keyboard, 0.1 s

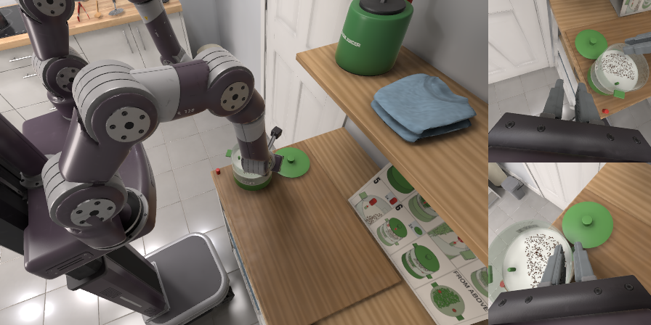R 55 705 539, 23 77 60, 94 0 -35, 18. L -97 618 729, 64 77 -9, -14 0 -99, 23. Base. Camera 838, -4 80 60, 100 5 0

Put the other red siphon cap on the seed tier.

R> a1 r9 s1 L> a3 f7 s8 j1 z12
